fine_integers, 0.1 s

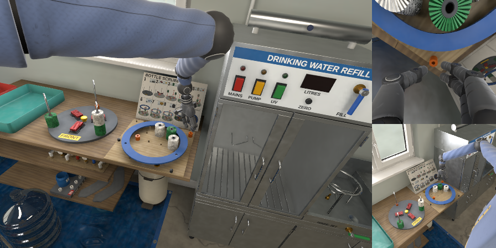R 804 -714 82, 10 -24 -97, 91 42 -1, 29, tips 0 -26 177, 15 25 179, -15 25 178. Base. Camera -155 -596 760, 82 -8 -57, -1 -99 11
80429,-71374,8243,15726,24624,-2221,2887,0,-2626,17677,1517,2511,17853,-1517,2511,17831,0,0,0

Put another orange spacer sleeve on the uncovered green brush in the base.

80481,-71759,7586,15812,24437,-2179,2914,0,-2613,17654,1517,2500,17858,-1517,2469,17846,4,-6,1
